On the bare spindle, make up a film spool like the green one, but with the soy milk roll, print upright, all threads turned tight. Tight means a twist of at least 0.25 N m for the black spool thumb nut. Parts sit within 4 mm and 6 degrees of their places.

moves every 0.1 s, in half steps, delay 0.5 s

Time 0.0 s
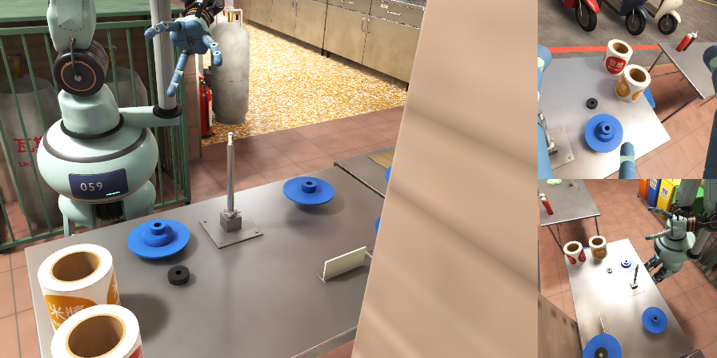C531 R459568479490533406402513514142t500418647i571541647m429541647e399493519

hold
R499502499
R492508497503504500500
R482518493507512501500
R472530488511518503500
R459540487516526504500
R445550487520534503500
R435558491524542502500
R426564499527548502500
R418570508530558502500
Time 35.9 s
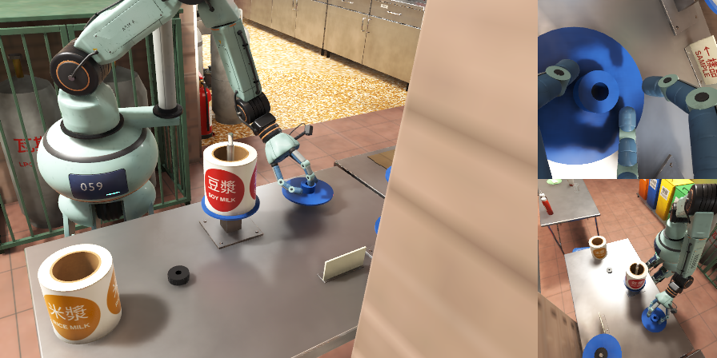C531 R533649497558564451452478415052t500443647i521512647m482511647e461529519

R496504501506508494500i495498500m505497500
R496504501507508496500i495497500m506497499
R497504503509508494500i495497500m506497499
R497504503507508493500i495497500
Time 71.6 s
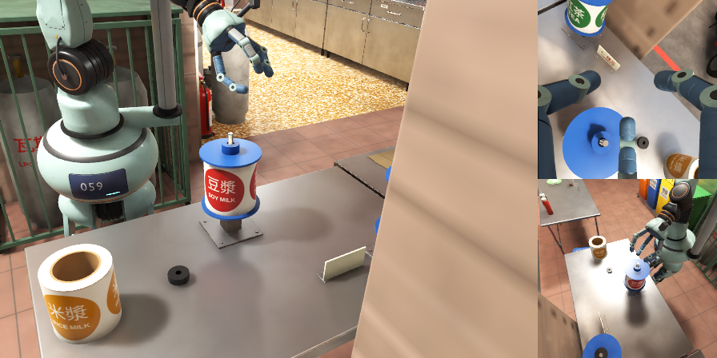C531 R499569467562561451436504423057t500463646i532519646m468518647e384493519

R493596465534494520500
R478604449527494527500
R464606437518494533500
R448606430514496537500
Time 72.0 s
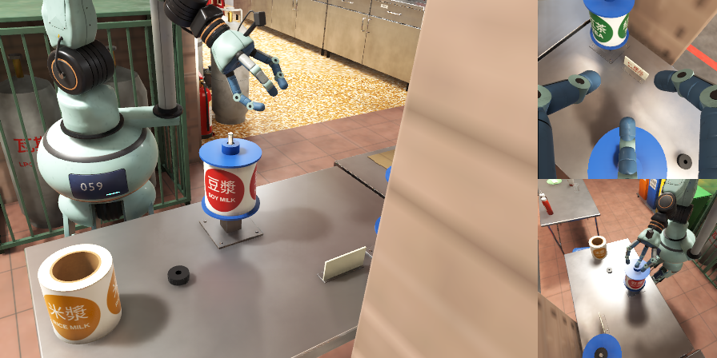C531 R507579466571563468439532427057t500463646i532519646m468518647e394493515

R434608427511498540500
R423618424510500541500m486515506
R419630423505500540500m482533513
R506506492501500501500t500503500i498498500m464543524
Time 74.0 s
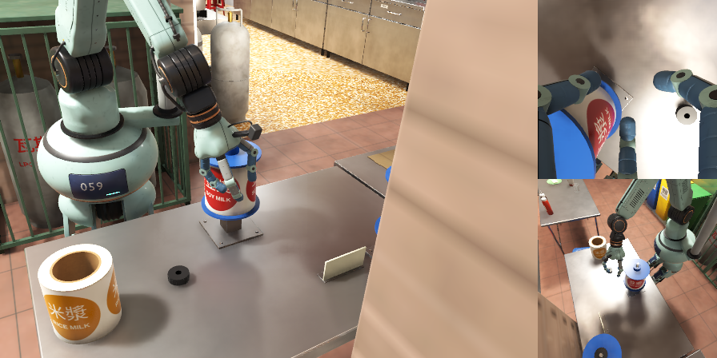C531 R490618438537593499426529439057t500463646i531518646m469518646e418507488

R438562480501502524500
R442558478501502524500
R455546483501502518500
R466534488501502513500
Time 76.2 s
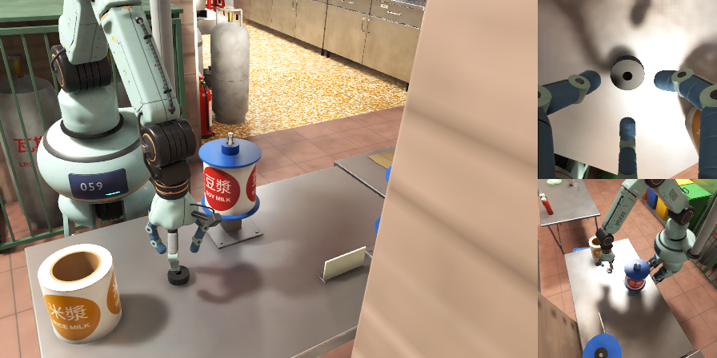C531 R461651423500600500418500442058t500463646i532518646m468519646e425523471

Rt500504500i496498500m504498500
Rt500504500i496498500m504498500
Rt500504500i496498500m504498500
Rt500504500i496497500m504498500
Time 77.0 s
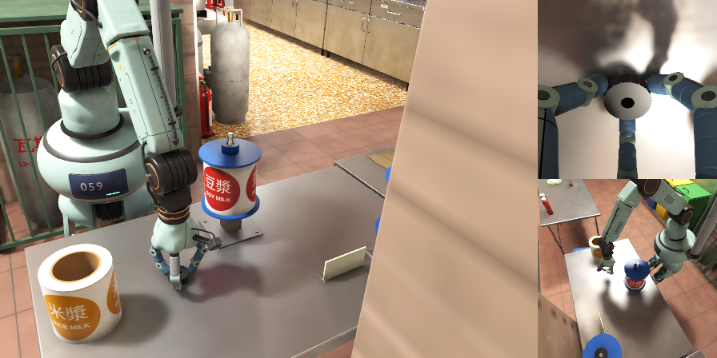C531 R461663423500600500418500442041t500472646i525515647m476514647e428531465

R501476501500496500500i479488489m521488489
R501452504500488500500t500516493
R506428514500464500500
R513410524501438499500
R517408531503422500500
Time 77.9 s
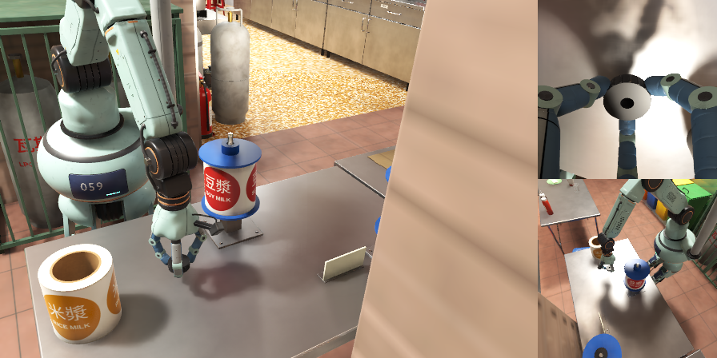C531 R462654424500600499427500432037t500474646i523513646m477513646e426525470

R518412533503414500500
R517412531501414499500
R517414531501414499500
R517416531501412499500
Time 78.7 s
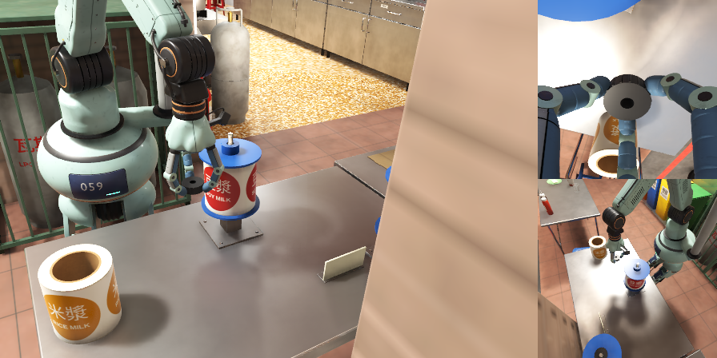C531 R469616437500600500535500406037t500474646i523513646m477513646e416505491

R513486524501416499500
R514496523501414499500
R513500521500414500500
R511500523500414500500
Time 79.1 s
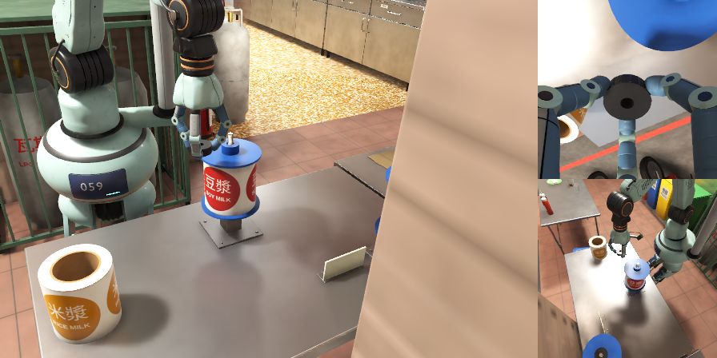C531 R473599444501600500585499447037t500474646i523513646m477513646e412501498

R513500524501414499500
R513500524501414499500
R513500521501416499500
R513500521501416499500
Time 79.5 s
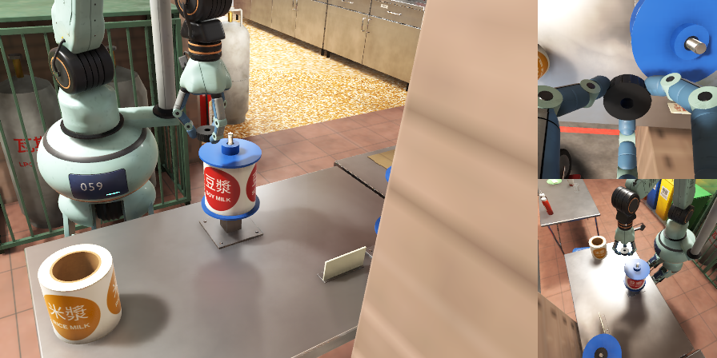C531 R476593451501600501599499517037t500474646i523513646m477513646e411500501

R513500524501414499500
R513500524500414500500
R511500523500414500500
R511500523501416499500
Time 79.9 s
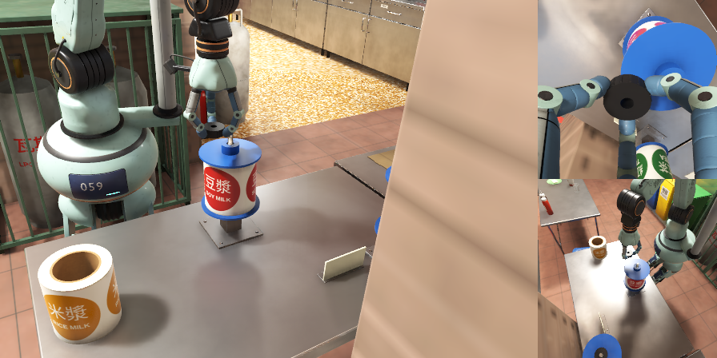C531 R479593456500600501568500574037t500474646i523513646m477513646e411499502

R511500523501416499500
R511500523501418499500
R513498521501424499500
R510498516501438499500
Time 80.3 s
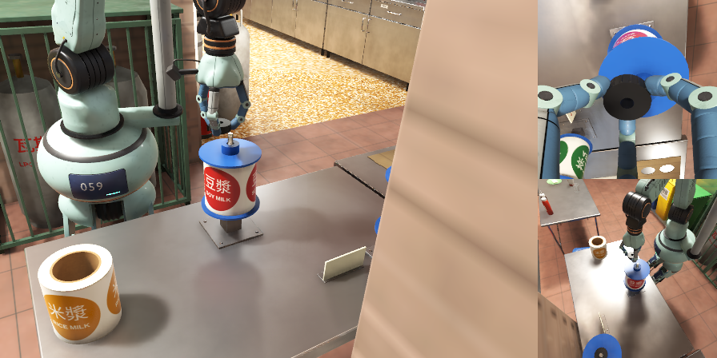C531 R481593461500600500509500600037t500474646i523513646m477513646e412499503

R507500513501454499500
R503502506500476500500
R501500501
hold
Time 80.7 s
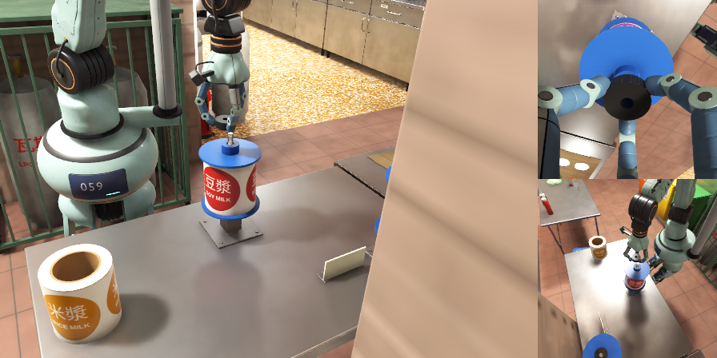C531 R484593466500600500448500586037t500474646i523513646m477513646e412499505

hold
hold
R500504500
R501510499
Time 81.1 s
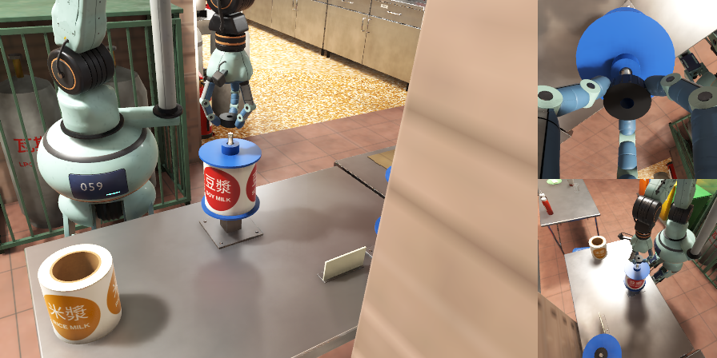C531 R485593469500600500422500562037t500474646i523513646m477513646e413499505

R501512499
R501512499
R500510500
R500510500
R500512500
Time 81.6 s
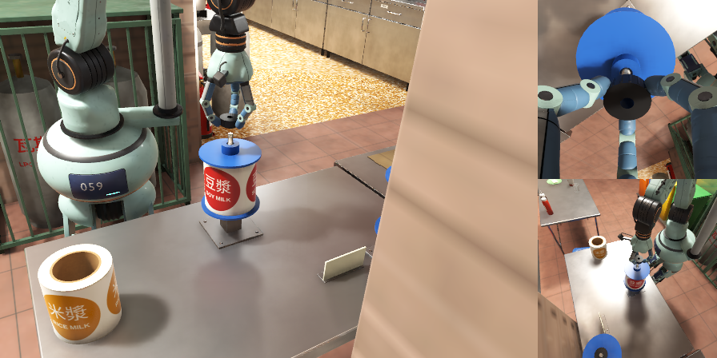C531 R486594469500600500422500562037t500474646i523513646m477513646e413499505

R500512500
R500512500
R500510500
R500512500
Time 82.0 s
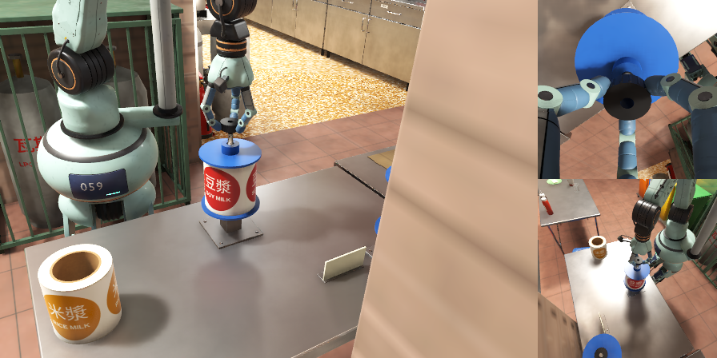C531 R486596469500600500422500562037t500474646i523513646m477513646e414499505

R500512500
R500508500
R500504500
hold
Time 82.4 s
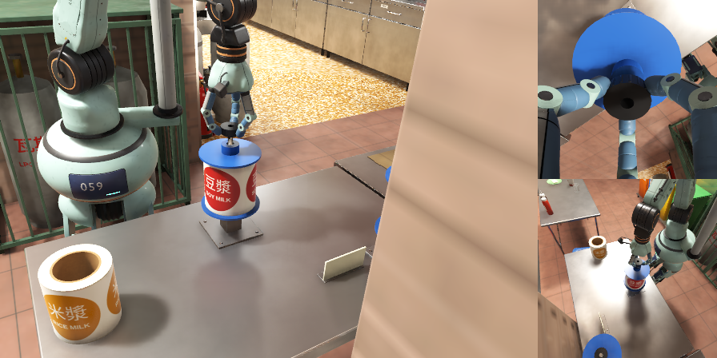C531 R486599469500600500422499562037t500474646i523513646m477513646e415500504

hold
R500498500500502500500
R500500500500534500500
R500502500499576501500
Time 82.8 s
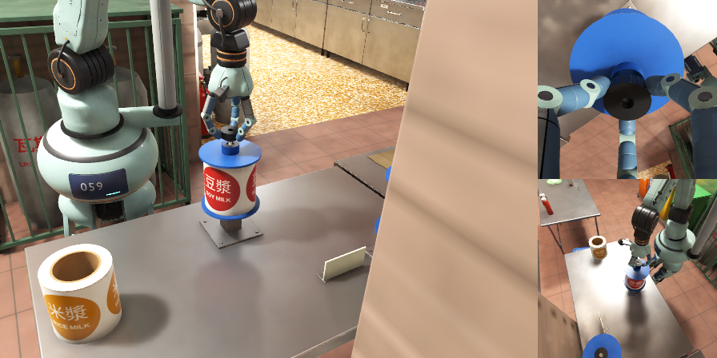C531 R486601469500600500422500563037t500474646i523513646m477513646e415500504

R500502500499600501500
R500504500499606501500
R500504500499604501500
R500502500499604501500i479489490m519487490
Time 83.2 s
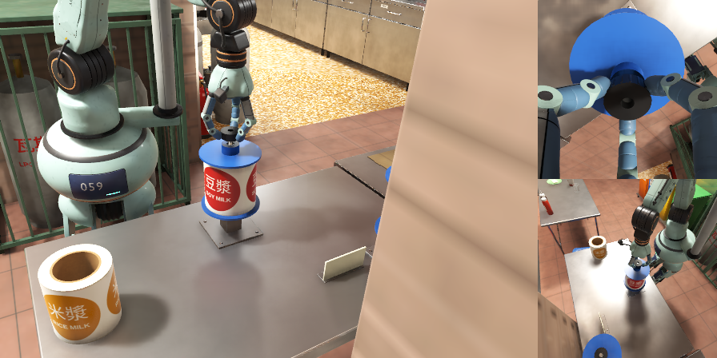C531 R486601469500600500425500566037t500474646i523513646m478513646e415500504

R500502500499606501500
R500502500499606501500
R500502500500606500500
R500502500500606500500
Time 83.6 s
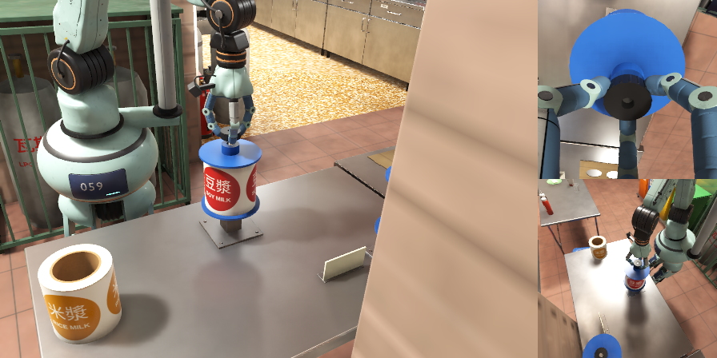C531 R486601469500600500488500599036t500474646i523513646m478513646e415500504

R499502499500606503500
R500502500500606503500
R500502500499606501500
R500502500499604501500
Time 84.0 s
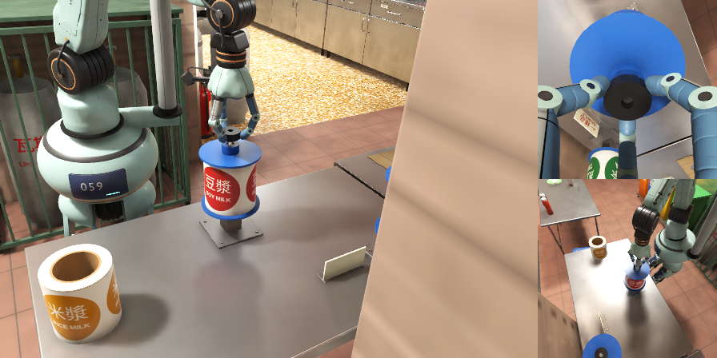C531 R486602469500600500562500578036t500474646i523513646m478513646e415500504

R500502500500606500500
R500502500500606500500
R500502500499606501500
R500502500499606501500
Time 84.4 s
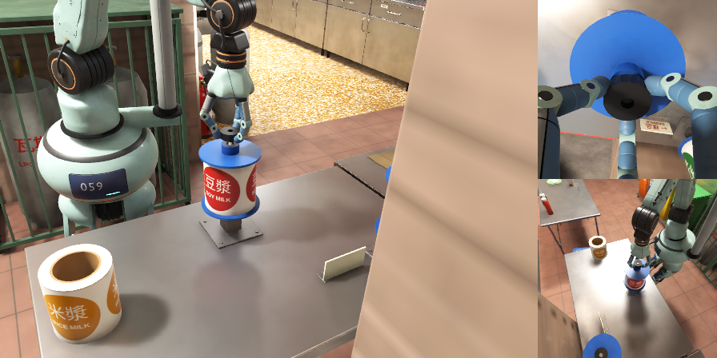C531 R486602469500600500599500510036t500474646i523513646m478513646e416500504

R501500499499604501500
R500500500499606501500
R500502500499606501500
R500502500500604500500
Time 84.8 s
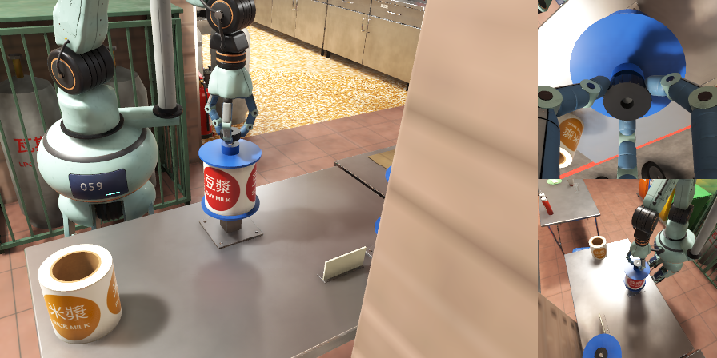C531 R486602469500600500577500436036t500474646i523513646m478513646e415500504

R500502500500608500500
R500500500499608501500
R500500500499606501500
R501502499499604501500
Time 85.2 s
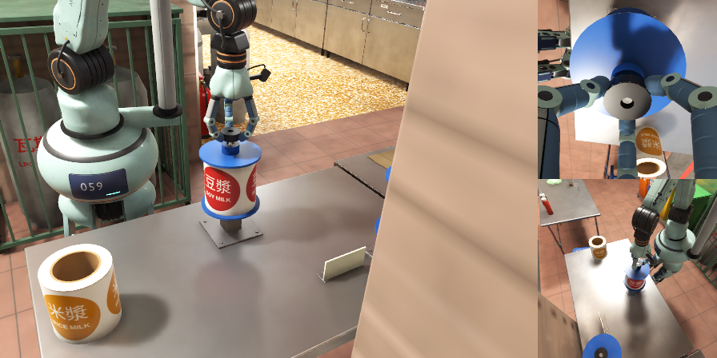C531 R486602469500600500509500400037t500474646i523513646m477513646e416500504

R500502500499604501500
R500502500499606501500
R500502500499608501500
R500502500499586501500
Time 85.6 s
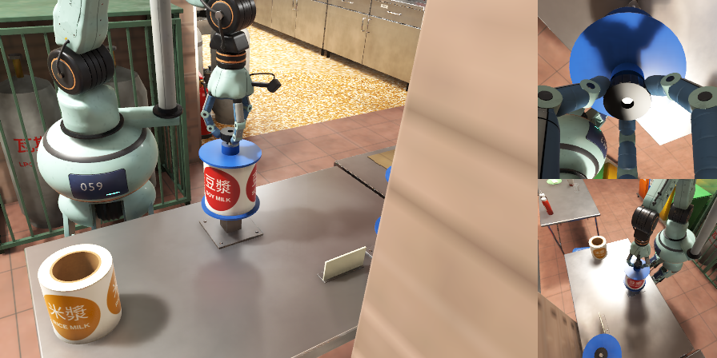C531 R486602469500600500434500425037t500474646i523513646m477513646e416500504

R500502500499544501500
hold
hold
R500502500500498500500t500513495i483492493m516490493
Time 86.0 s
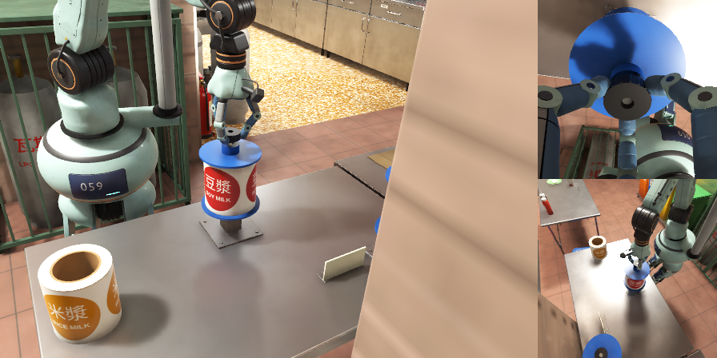C531 R486602469500600500400500494036t500474646i523513646m477513646e416500504

R500502500500488500500t500505498i493497498m506496498
R500502500501452499500t500499500i501500500m499500500
R501502499503414500500t500497500i503501500m498502500
R500502497500394500500t500496500i504501500m498503500
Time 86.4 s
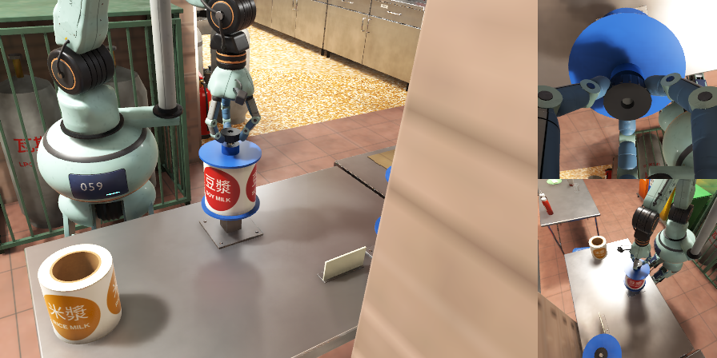C531 R486602469500600500403500523036t500474646i523513646m477513646e416500504

R500502500501388499500
R499500501501388499500i502500500
R500498500501390499500t500499500i502501500m498501500
R500498500501388499500t500499500
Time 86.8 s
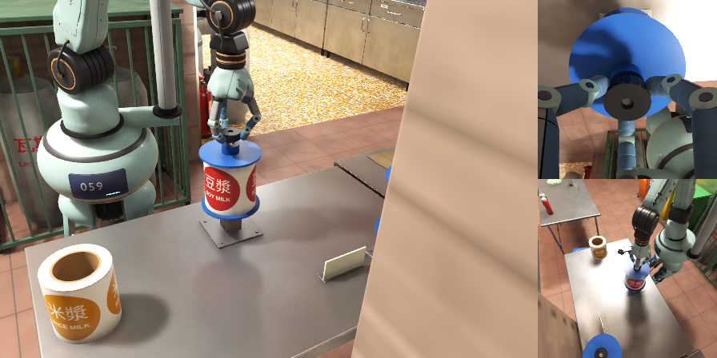C531 R486602469500600500400500508039t500473646i523515646m476513646e415500504

R500500500501388499500
R500500500501388499500t500499500
R500500500501388499500t500499501i501500500
R501500499501388499500
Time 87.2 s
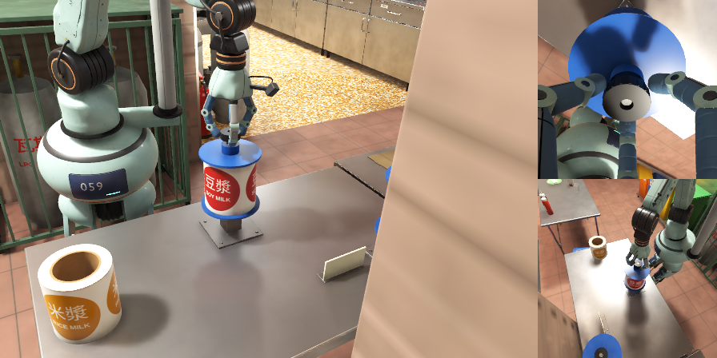C531 R486602469500600500426500433046t500469646i526516646m474516646e416500504

R500500500500390500500
R500500500500388500500
R500500500501388499500
R500500500501390499500
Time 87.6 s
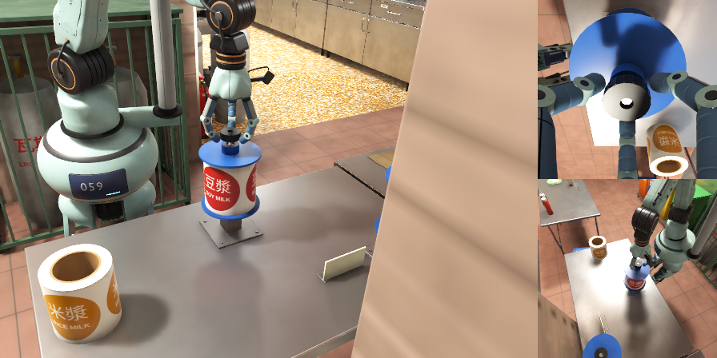C531 R486602469500600500511500401049t500468646i528516646m472516646e416500504

R500500500501392499500
R500500500501388499500
R500500500500388500500
R500500500500390500500
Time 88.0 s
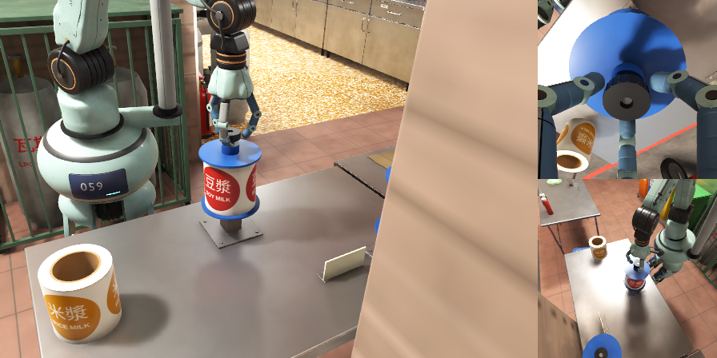C531 R486602469500600500582500442049t500467647i529516646m472516646e416500504

R500500500501390499500
R500500500501392499500
R500500500500390500500
R500500500500388500500
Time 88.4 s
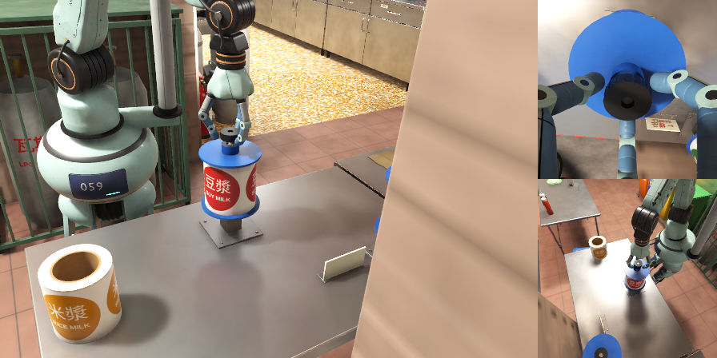C531 R486602469501600500598499522049t500467647i529516646m472516646e415500504

R500500500501390499500
R500500500501390499500
R500500500501390499500t500506500i496498500m504498500
R500500500501390499500
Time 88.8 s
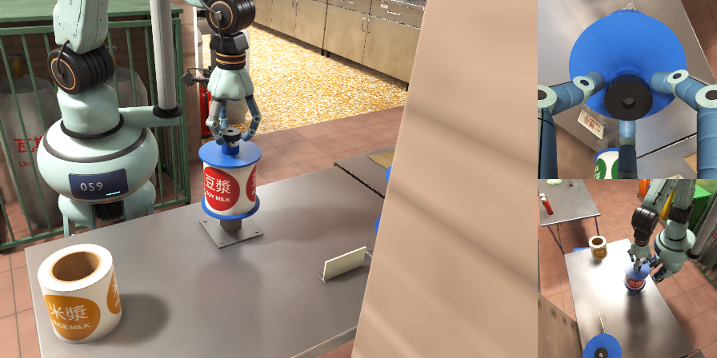C531 R486602469500600500559499581049t500467647i529516646m472516646e415500504

R500500500500396500500t500506500i496498500m504498500
R500500500500436500500t500506500i496498500m504497500
Rt500504499i496498499m504498499
Rt500510496i488493495m513493495
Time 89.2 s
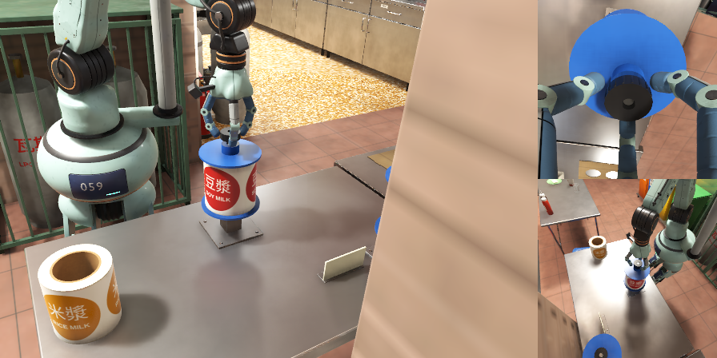C531 R486602469500600500469500595049t500467647i529516646m472516646e416500504

R500500500500500500500t500515493i481488491m521489490
Rt500517492i479487489m523488488
R500498500500508500500t500513494i483490492m518490491
R500498500500546500500t500510496i486491494m515492494
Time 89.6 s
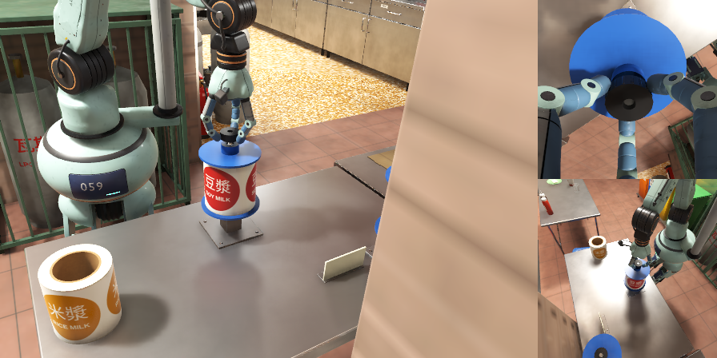C531 R486602469500600500421500561040t500474647i525515647m474514647e416500504

R500498500499588501500
R500500500499608501500
R500500500499610501500t500512495i484492493m516491493
R497498500499612501500t500514494i482491492m518489492
R500500500499612501500t500516493i480490490m520488490
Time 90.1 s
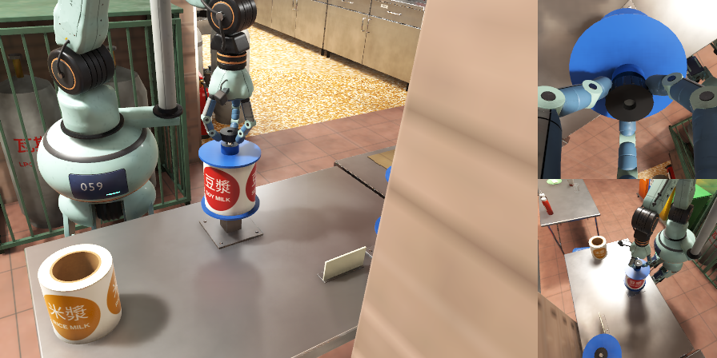C531 R486602469500600500422500562037t500475646i524514646m476514646e416500503

R500500500499610501500i479489490m521488490
R500498500499610501500t500516493
R500498500499612501500
R500498500499610501500
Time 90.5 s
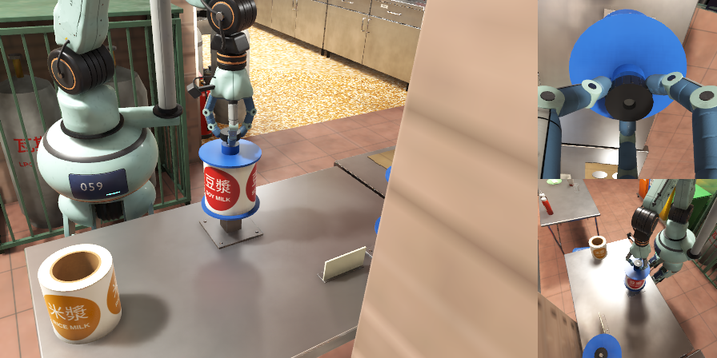C531 R486602469500600500494500600038t500475646i524514646m476514646e416501503

R500498500499610501500
R500498500499610501500
R500500500499610501500
R500500500499612501500
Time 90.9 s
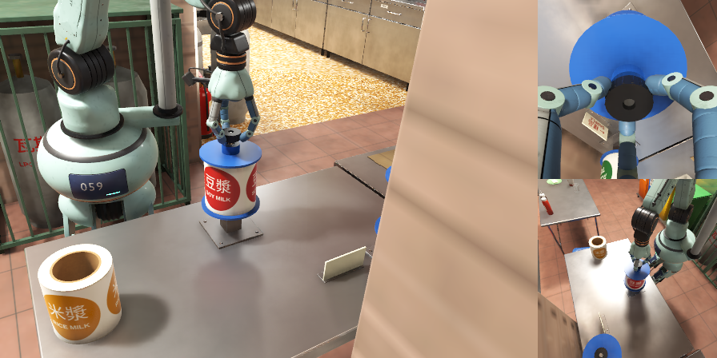C531 R486602469500600500571500571037t500475646i524514646m476514646e416500503

R500498500499610501500
R500498500499610501500
R500498500499612501500
R499498499499610501500
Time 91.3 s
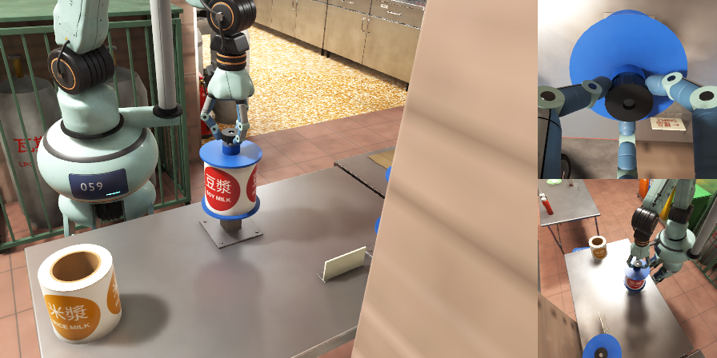C531 R486603469500600500600500506037t500475646i524514646m476514646e416500503

R499498499499610501500
R500498500499612501500
R500498500500612500500
R500498500500612500500
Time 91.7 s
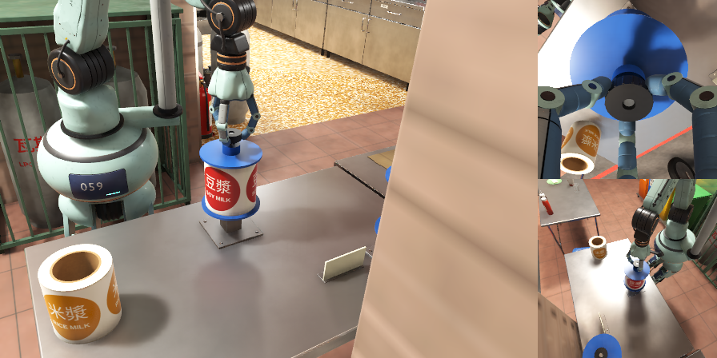C531 R486603469500600500563500422037t500475646i524514646m476513646e416500503

R499498501499612501500
R499498501499612501500
R500498500499612501500
R500498500499610501500t500512495i484492493m516490493
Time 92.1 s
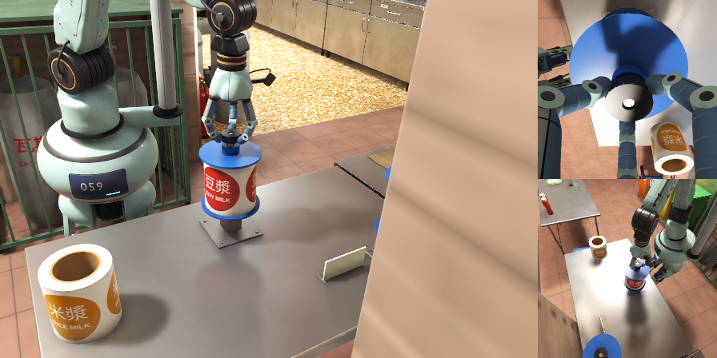C531 R486603469500600500496500400037t500475646i524514646m476514646e416501503

R500498500499612501500t500504498i494497498m506497498
R499498499499602501500t500499500i501500500m499501500
R499500499500566500500t500497500i503502500m498502500
R500500500t500496500i504503500m496502500
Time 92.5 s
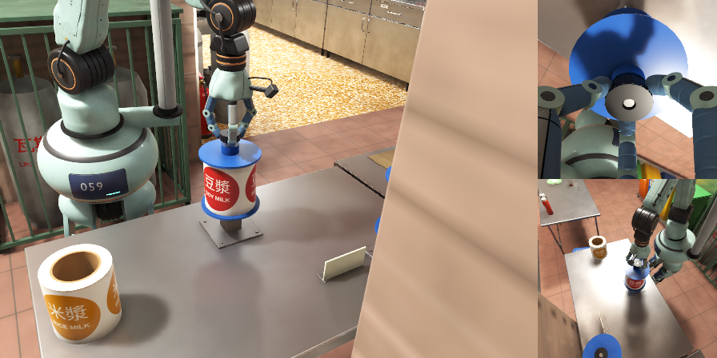C531 R486603469500600500417500445037t500475646i524514646m476514646e416500503

hold
Ri501501500
Rt500498500
R500500500500490500500t500498500
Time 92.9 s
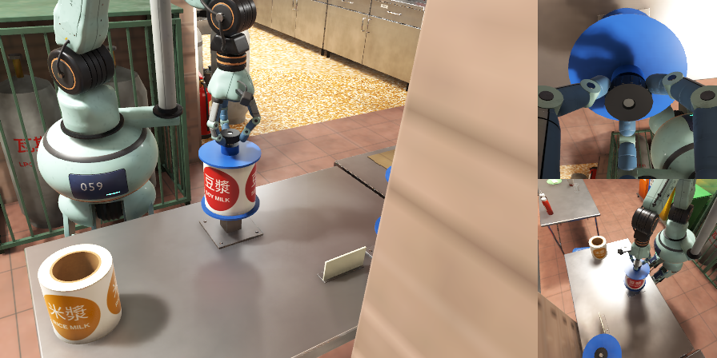C531 R486603469500600500402500518041t500473646i525514646m475515647e416501503

R500500500500450500500t500498500
R500500500500410500500
R500500500501392499500i501500500
R500500500501388499500
R500500500501390499500
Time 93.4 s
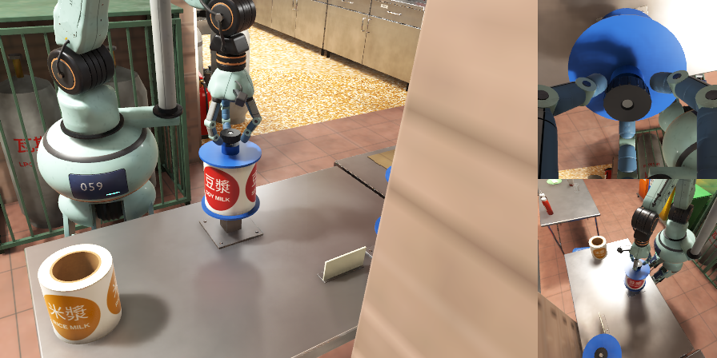C531 R486603469500600500403500523048t500469646i528516646m472516647e416501503

R500500500501390499500
R500500500501388499500
R500500500501390499500
R500500500501390499500
